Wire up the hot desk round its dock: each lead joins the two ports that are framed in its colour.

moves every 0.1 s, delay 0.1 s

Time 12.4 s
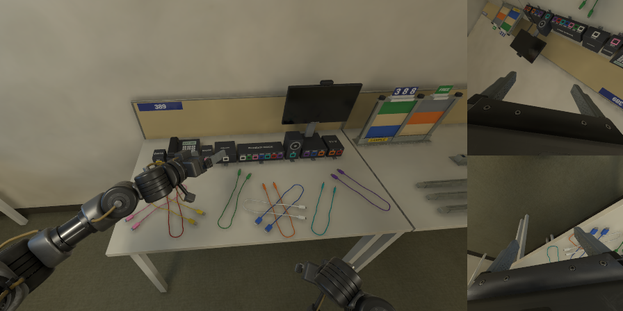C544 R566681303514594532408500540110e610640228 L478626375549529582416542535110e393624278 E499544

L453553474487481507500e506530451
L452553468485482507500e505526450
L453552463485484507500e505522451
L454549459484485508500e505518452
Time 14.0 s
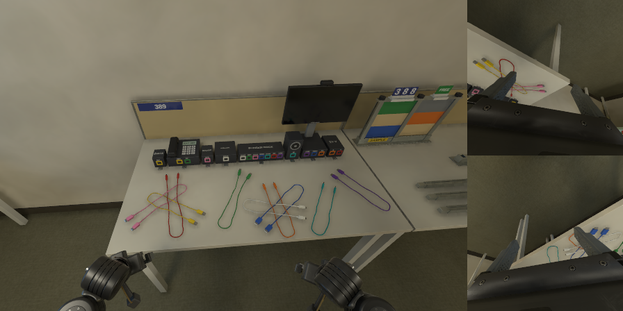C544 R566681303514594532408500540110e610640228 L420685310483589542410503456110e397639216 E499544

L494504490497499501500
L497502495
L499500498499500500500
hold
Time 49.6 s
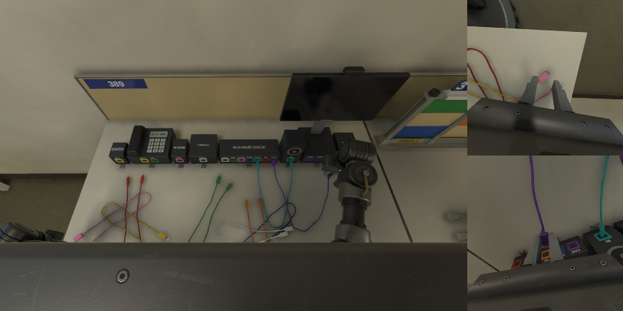C560 R589691340502599515400501508015e571642258 L370692267500600500401500517029e441644237 E500560

R481519526500494501500
R491519522
R496516515
R499509506
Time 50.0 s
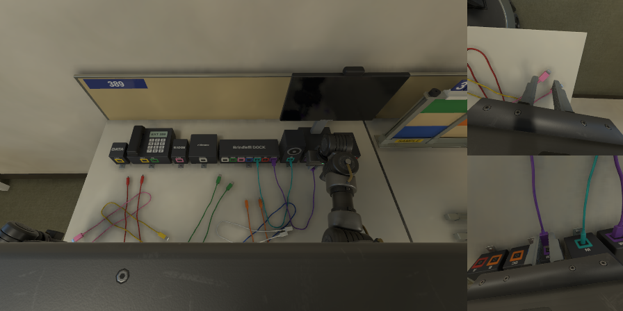C560 R582698350500599514400500499015e571640265 L370692267500600500401500517029e441644236 E500560

hold
hold
R500500500500499500500
hold
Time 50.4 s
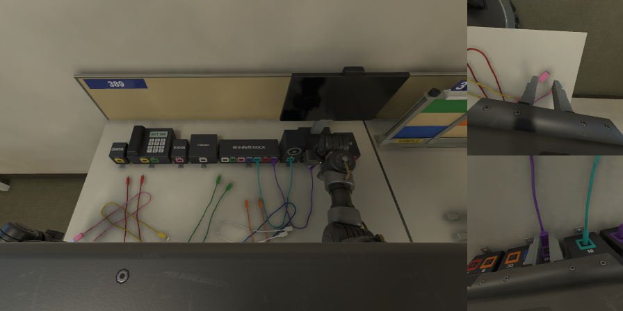C560 R582700351500599515400500499015e571640266 L370692267500600500401500517029e441644237 E500560

R500500500500500500500
hold
R500500501
R500501504501500500500
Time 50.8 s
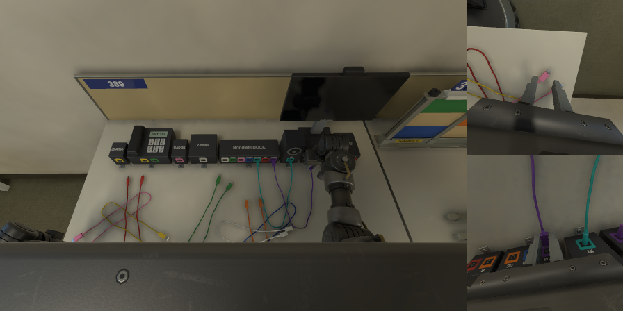C560 R582700351499599515400500498015e571640266 L370692267500600500401500517029e441644237 E500560

R501501506
R501500506501500500500
R500499507
R500500508
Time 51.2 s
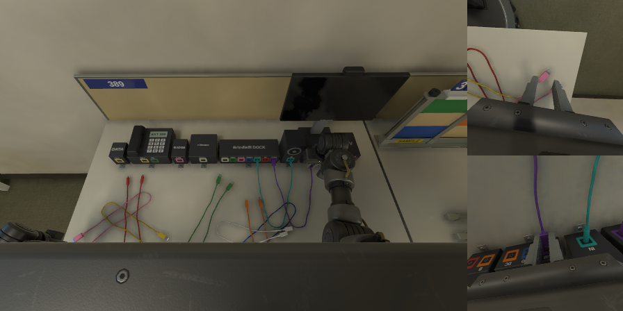C560 R582700353499599516400500498015e572639268 L370692267500600500401500517029e441644236 E500560

R500500510
R500499512
R500499515
R500500516
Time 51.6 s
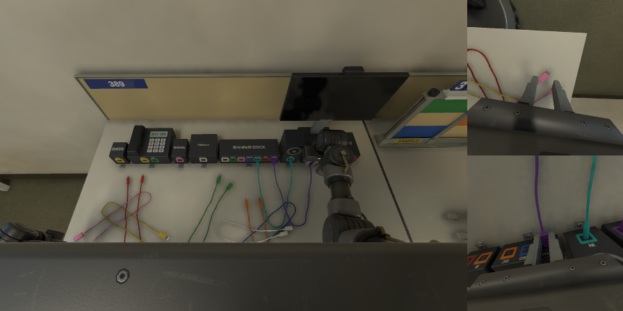C560 R582700357499599514400500498015e572638273 L370692268500600500401500517029e441644237 E500560

R501500514
R501500514
R500500511 L500500502
R500500505
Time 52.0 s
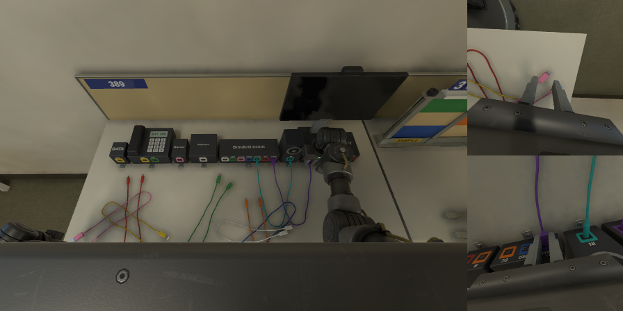C560 R582700357499599514400500498015e573637274 L370692268500600500401500517029e441644238 E500560

R500500501
R500500498
R500499498 L500500501
R500499498
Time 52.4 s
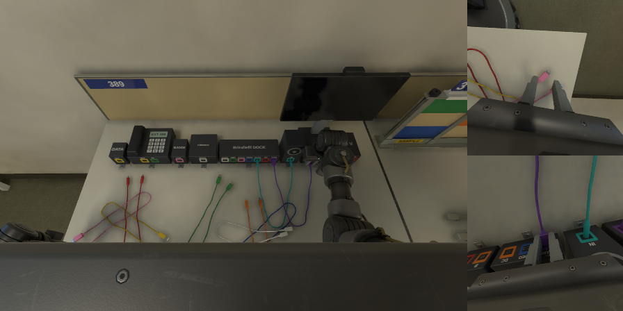C560 R582700355500599516400500499015e572638270 L370692267500600500401500517029e441644236 E500560

R500499498500500500500 L500500500
L500500500
R500499498500500500510
R500499497500500500508 L500500500
hold
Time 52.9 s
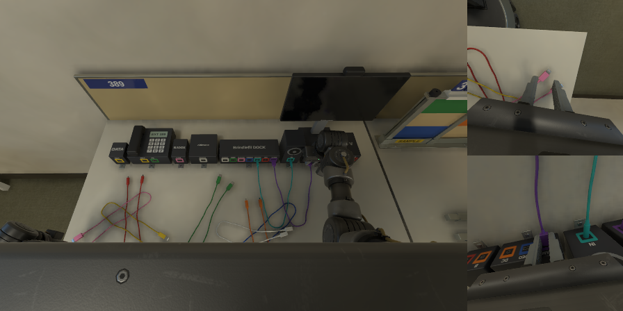C560 R582700355500599516400500499019e572638269 L370692267500600500401500517029e441644236 E500560

R499500499 L500500499
hold
R500500501
Le498500496
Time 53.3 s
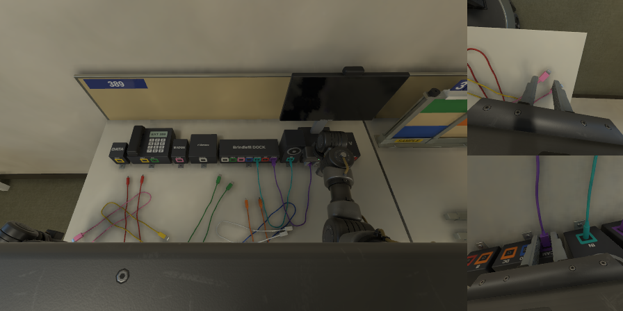C560 R581700355500599516400500499023e572639269 L370692267500600500401500517029e441644236 E500560

Le497500493
R501493497500500500507 L506499503501500500496e500500490
R503480492 L518497511
R512475479502500499500 L534496520501501500500
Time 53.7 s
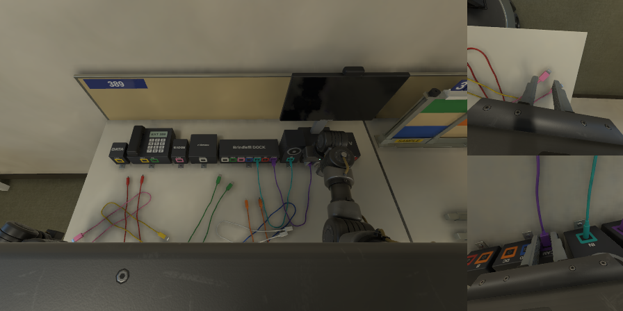C560 R582698354500599516400500499023e572639268 L372692268500600500401500517025e442644233 E500560

R524480462506499497500 L547495527502501499500
R533489449507498495500 L555496531503501499500
R536495444505498495500 L558497534504501499500e519496484
R535499444500497496500 L558500535505502499500e512496481
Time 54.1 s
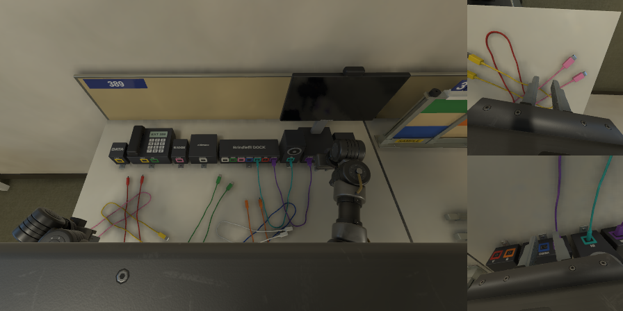C560 R592690338504597524400505497030e569643248 L392690280500600503402500518025e450643227 E500560

R534501446495497498500 L557501535505502499500
R534502446493497499500 L558501536505502498500
R534502446493496501500 L558500535505502498500
R535503444493496502500 L559500536505502498500
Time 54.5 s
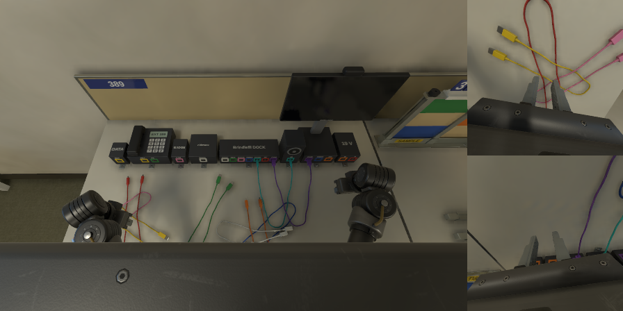C560 R607691316505598518401507492030e561644242 L416690295502600510402500520025e450642221 E500560

R533502445493496502500 L558500535505502499500
R533502445493497502500 L558500536506502499500
R534502446493497501500 L557500536506502498500
R534502446492497501500 L558500536505502498500
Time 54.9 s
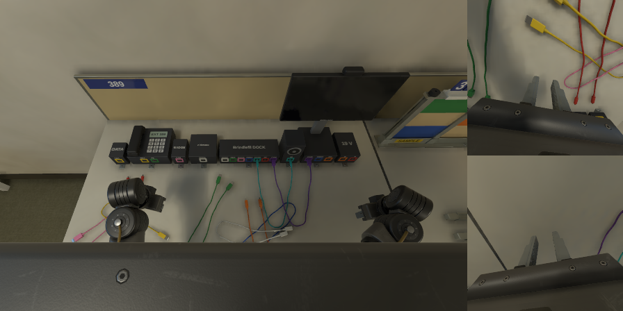C560 R621692293501600510401502486030e557643245 L440690309503599517403499523025e441643224 E500560

R533501447492497501500 L558499536505502498500
R529501455494498501500e515501499 L558499536505502498500
R521501466497499500500e511501500 L558500536504502498500
R513501480e506501499 L555505535503501499500
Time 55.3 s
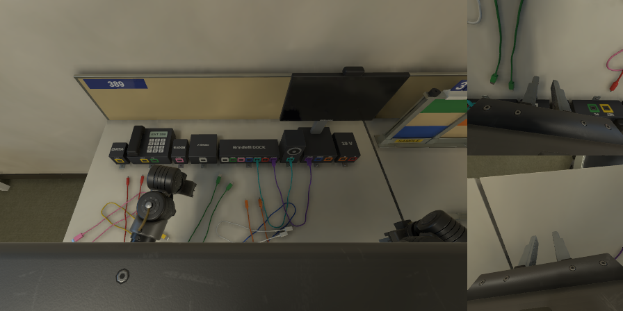C560 R633692273499600501402500482030e562644245 L464690324506597523403500526025e437644241 E500560

Re503500498 L551513532503501499500
L541517526503501499500
L529516519
L516511511
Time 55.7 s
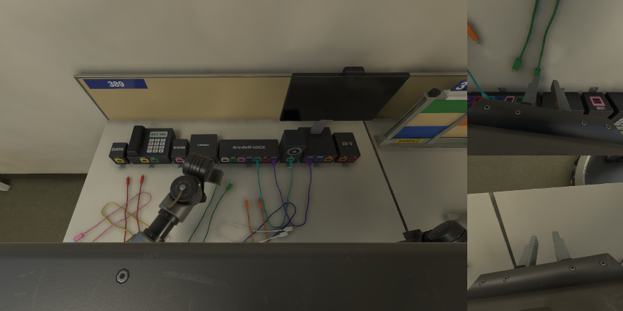C560 R635692270500600501402500482030e563644244 L484696335507596526404499527025e443642254 E500560

L506505505
hold
hold
L500500500
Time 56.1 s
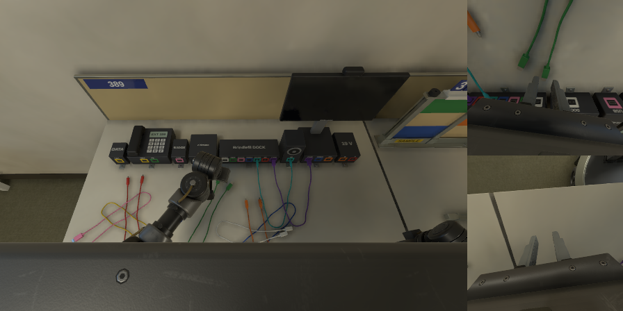C560 R635692270500600501402500482030e563644244 L486698338507596527404500527025e445642255 E500560

L500506500
L501516500499501499500
L500523500
L500522500
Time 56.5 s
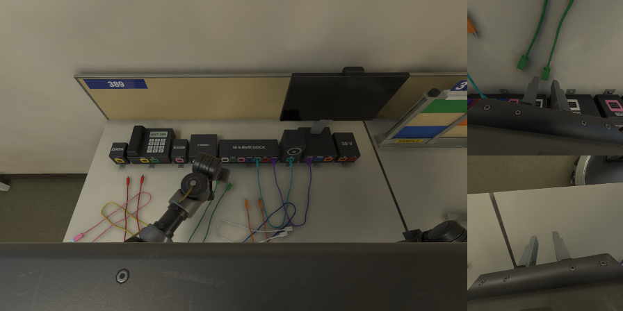C560 R635692270500600501402500482030e563644244 L487702338508596526404501528025e447642255 E500560

L499515500
L500507500
hold
L500500500
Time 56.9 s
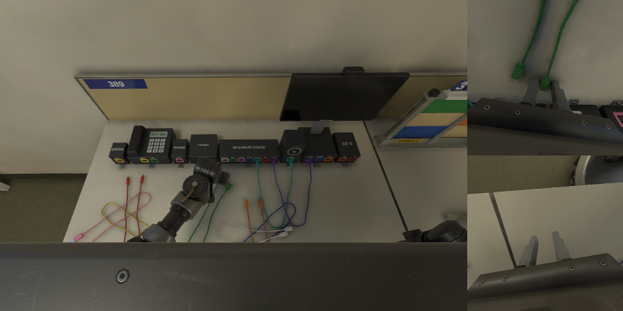C560 R635692270500600501402500482030e563644245 L487707338508596526404501528026e447642255 E500560

hold
L500500500500500500474
hold
hold
hold
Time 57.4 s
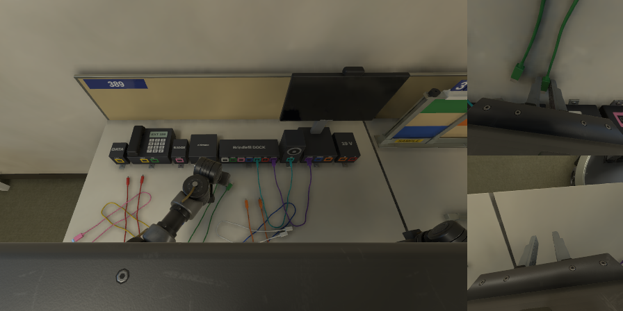C560 R635692270500600501402500482030e563644244 L487707338508596526404501528013e447642255 E500560

hold
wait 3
L500486500
L498471500
L490461498500498500500
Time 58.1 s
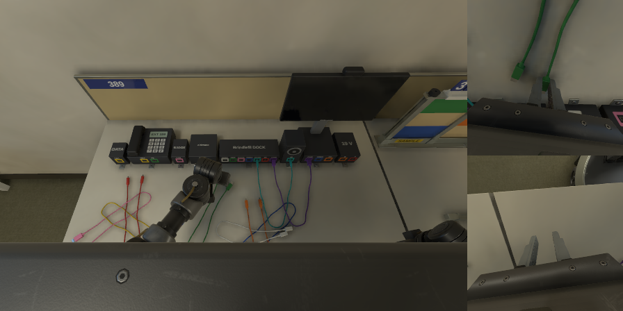C560 R635692270500600501402500482030e563644244 L487704338508596526404501528013e446642255 E500560

L480461494500496500500
L464472490500495500500
L450486488500493501500
L442496490500492501500
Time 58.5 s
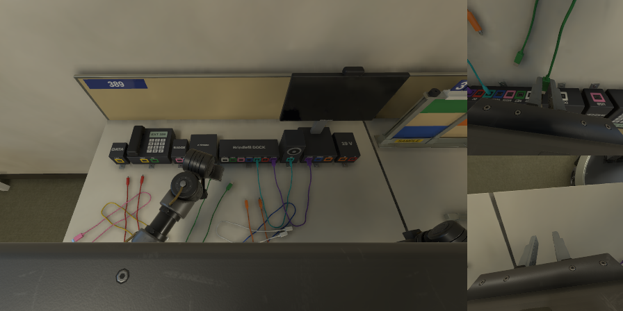C560 R635692270500600501402500482030e563644244 L476690335507596527403501522013e439643248 E500560

L440499496500492501500
L440500501500492500500
L442500505500491500500
R500500500 L441501507500492501500
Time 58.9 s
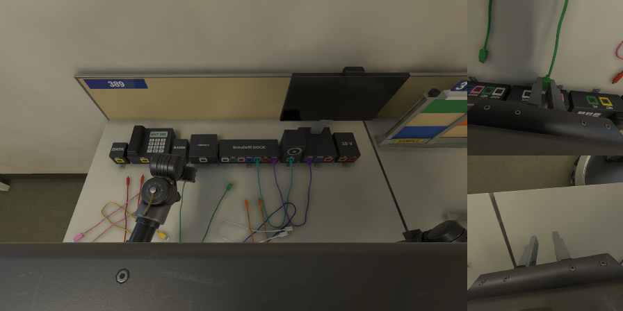C560 R635692270500600501402500482030e563644245 L451690333504596527401501511013e440644242 E500560

L442502509500492501500
L444505511500493501500
L450508515500495501500
L463514522500497501500
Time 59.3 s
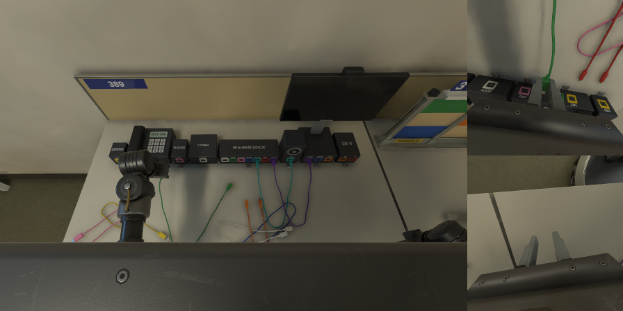C560 R635692270500600501402500482030e563644245 L428691337500596527400500500013e442643247 E500560

L478520526
L489521523
L495517516
L498510508
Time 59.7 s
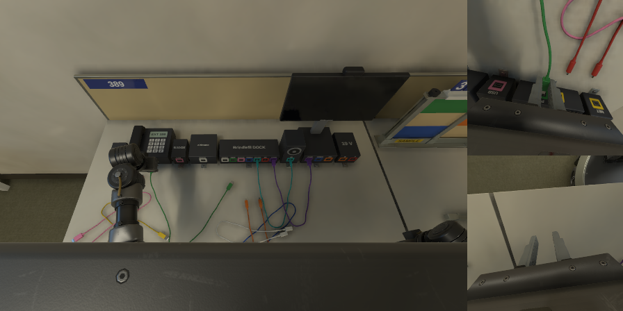C560 R635692270500600501402500482030e563644244 L419699346499596527400500499013e439642256 E500560

hold
hold
hold
hold
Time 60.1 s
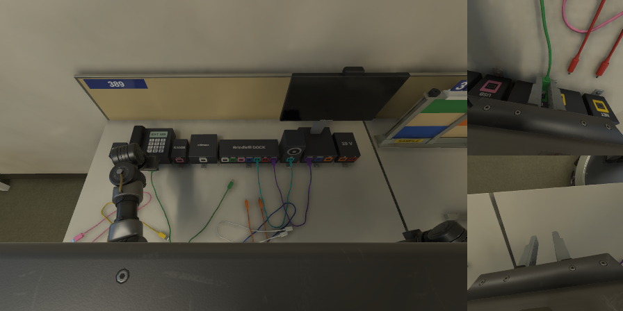C560 R635692270500600501402500482030e563644245 L419700347499596527400500499013e438642257 E500560

hold
L501501502500499499500
L501501505
L500500506
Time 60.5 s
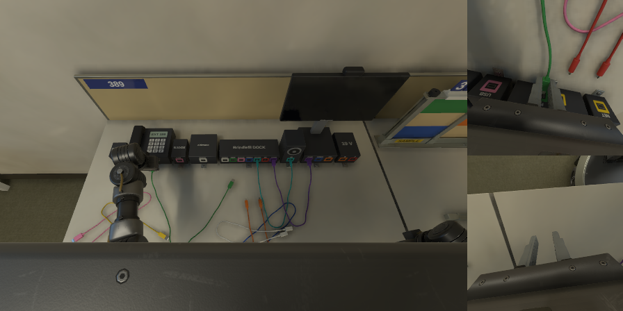C560 R635692270500600501402500482030e563644245 L419701348500596527400501498013e439642258 E500560

L500499506
L500500508
L500500510
L500499513
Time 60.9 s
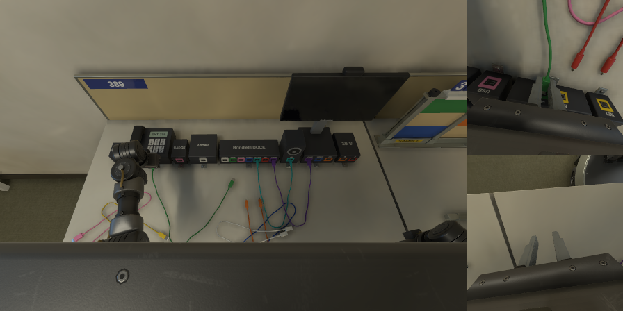C560 R635692270500600501402500482030e563644245 L419701351500596527400500498013e438641262 E500560

L500500516501500500500
L500500516
R500500501499500500500 L499500517
L499500515
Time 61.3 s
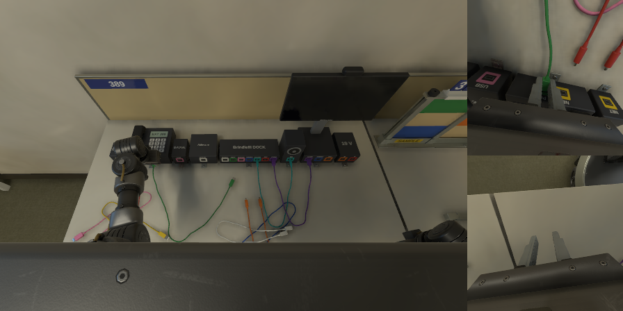C560 R635692271500600501402500482030e563644246 L419701355500597526400501498013e437640266 E500560

L500500514
L500500510
L500500504
L500500501
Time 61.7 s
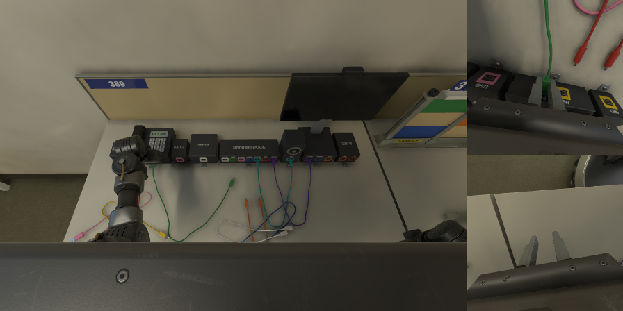C560 R635692270500600500402500482030e564644245 L419701354500597526400501498013e437640265 E500560

L500500498
hold
hold
R500500500 L500500498500500500510
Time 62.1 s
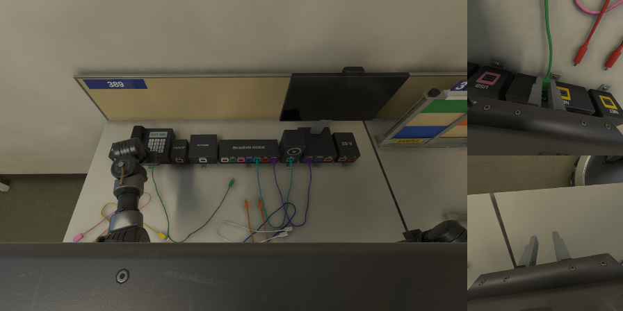C560 R635692270500600500402500482030e564644244 L419701353500596528400500498013e438640262 E500560

L500500498500500500508
hold
R500500500
R500500499 L501497499500500500505
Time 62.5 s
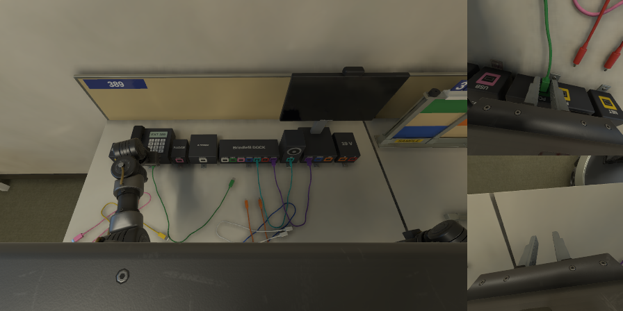C560 R635692270500600500402500482030e563644244 L419701353500596528400500498021e438641262 E500560

L503487495
L507477488500501500500
L522476476500504500500
L540482468500506500500
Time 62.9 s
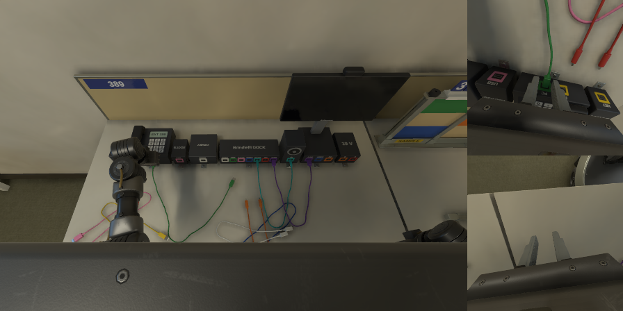C560 R635692270500600500402500482030e564644244 L423693347500596528400500500026e440642256 E500560

L554490471500508500500
L561495480500510500500
L564499489500511500500
L566501493499511500500
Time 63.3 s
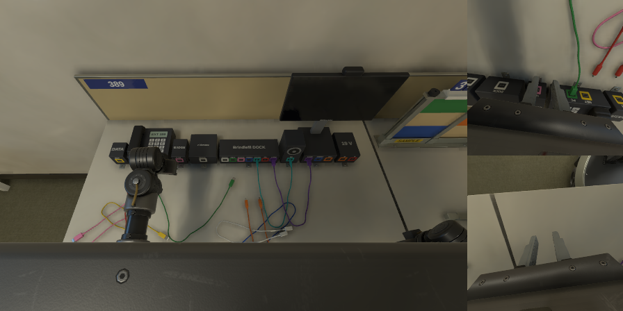C560 R635692270500600500402500482030e563644244 L447690339503596528401500513026e440644246 E500560

L567501495499512499500
L567500495500512499500
L568500495500512499500
L565502494500510500500
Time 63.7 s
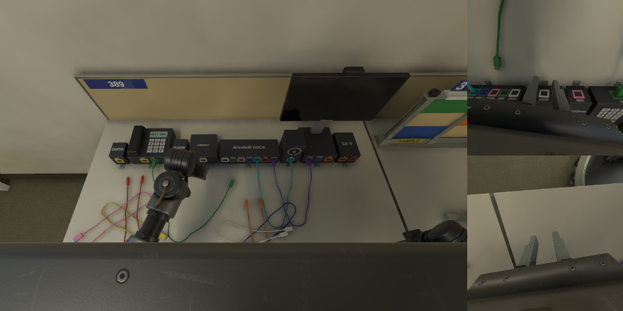C560 R635692270500600500402500482030e563644244 L475690336508596526404500529026e442643250 E500560

L561509495500509500500
L553517496500507499500
L540518497500505499500
L528514497
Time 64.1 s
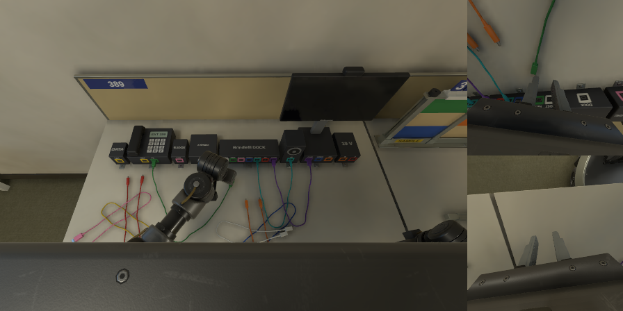C560 R635692270500600500402500482030e563644244 L497696335511596525408500539026e448642256 E500560

L513508498
hold
hold
hold
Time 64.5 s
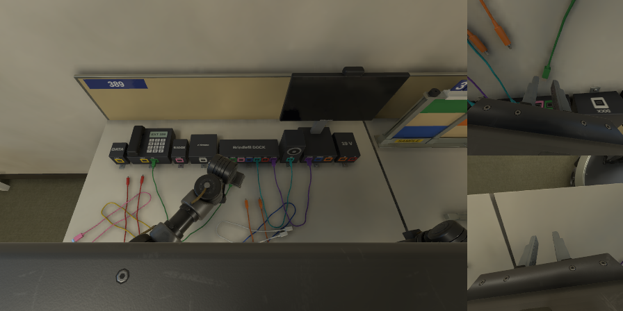C560 R635692270500600500402500482030e563644244 L500698334511596525408500539026e450641257 E500560

L500511501499501500500
L500521501499502501500
L500523501e508499500
L500519500500501500500
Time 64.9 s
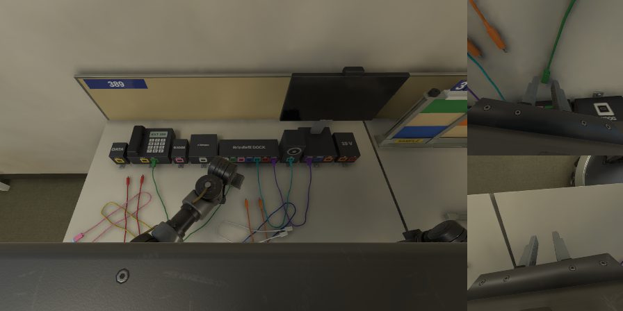C560 R635692270500600500402500482030e563644244 L500704335511596524409500541026e452641257 E500560

L500511499
hold
L499500500
L499500500500500500474
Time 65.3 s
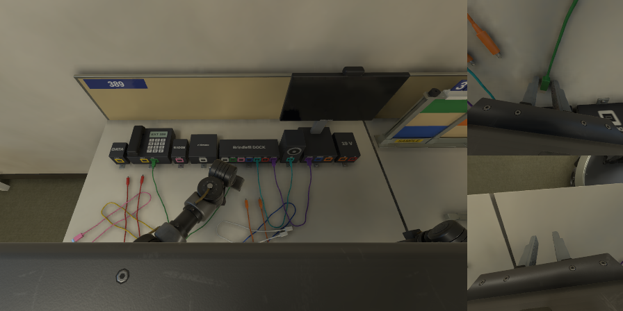C560 R635692270500600500402500482030e563644244 L500707335511596524409500541026e453641257 E500560

hold
L500500500
hold
hold
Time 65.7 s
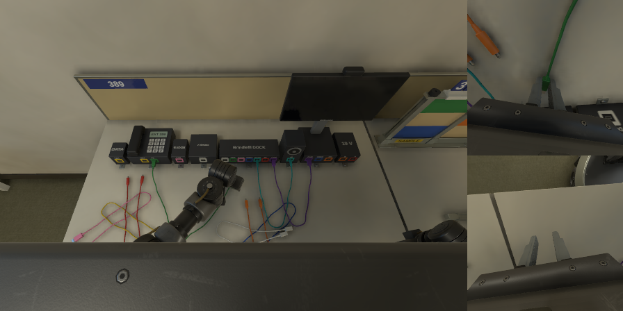C560 R635692270500600500402500482030e563644244 L500707334511596524409500541013e453641257 E500560

hold
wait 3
Le494500504
Le490500506
L499494500
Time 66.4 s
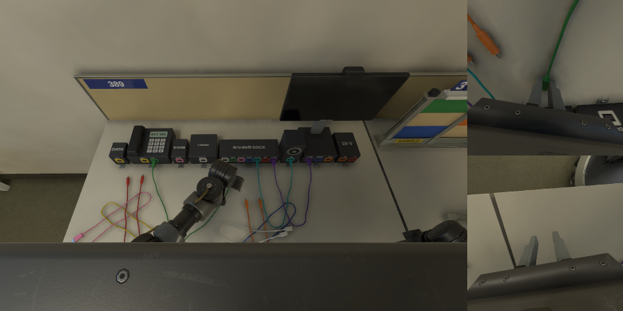C560 R635692270500600500402500482030e563644244 L500707335511596524409500541013e450641258 E500560

L500483500
L501472500500493500500
L501464501500482500500
L503468508500473500500
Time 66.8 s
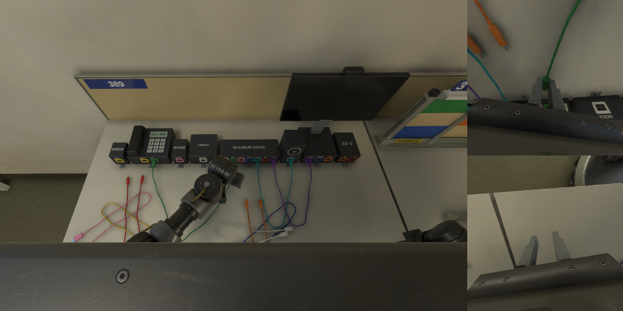C560 R635692270500600500402500482030e563644244 L500697335509596526405500531013e449641259 E500560

L505483519501469500500
L505501528501475500500
L502513529500487500500
L500518523500497500500e512492516
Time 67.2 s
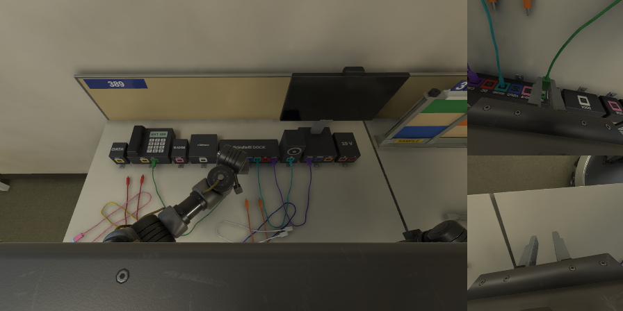C560 R635692270500600500402500482030e563644244 L502695344500596527400500498013e454637269 E500560

L500517515e503495513
L500512508e500497508
L500506503
hold
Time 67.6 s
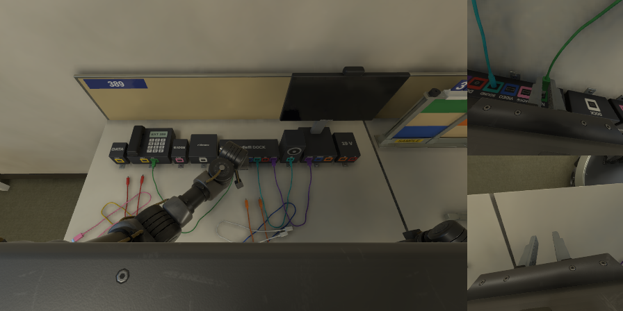C560 R635692270500600500402500482030e564644244 L502701349500596528400500498013e455635273 E500560

hold
hold
L500500502
L500499505
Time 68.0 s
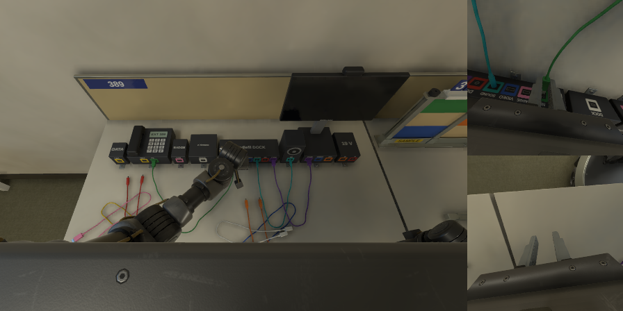C560 R635692270500600500402500482030e563644244 L502701349500596528400500498013e455635273 E500560

L500499506e500497507
L500500505e498497508
L499500507e501497508
L500499510499500500500e505496509
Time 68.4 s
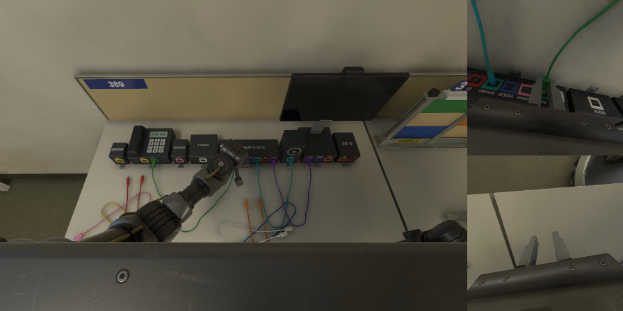C560 R635692270500600500402500482030e563644244 L502701352500596528400500498013e455634276 E500560

L500499513
L500500515
R500500501 L500500516
L500500515
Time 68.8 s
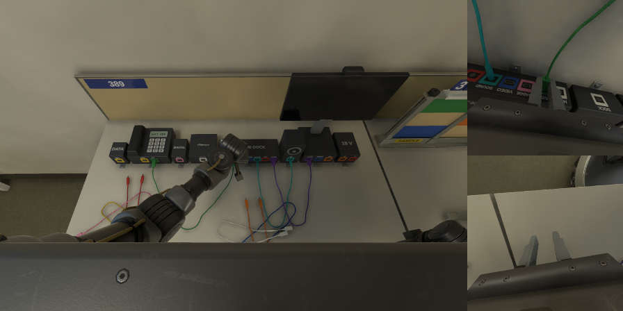C560 R635692270500600500402500482030e563644245 L502700356499597525400499498013e458632281 E500560

L500500515
L500500514
L500500510
L500500505
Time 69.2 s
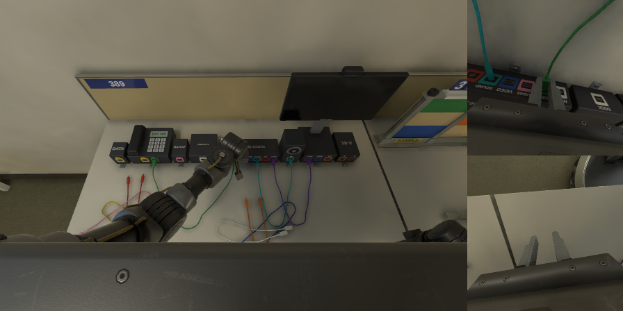C560 R635692270500600500402500482030e563644245 L502700356499597525400499498013e458631281 E500560

L500500501
L500500498
hold
hold
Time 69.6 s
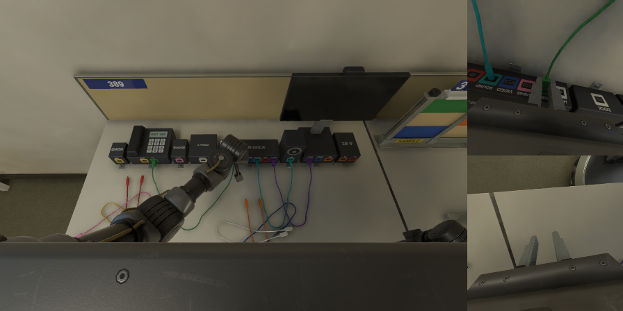C560 R635692270500600500402500482030e563644244 L502700354500596527400500498013e456633278 E500560

hold
L500499498500500500510
L500499498500500500508
hold
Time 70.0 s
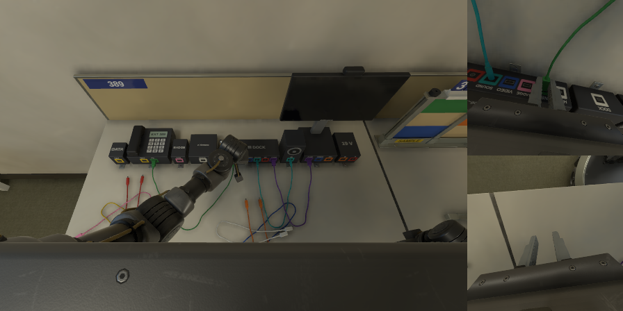C560 R635692270500600500402500482030e563644244 L502700354500596527400500498020e456633278 E500560

hold
L499494497500499500495
L497483493
L487477484501496497500
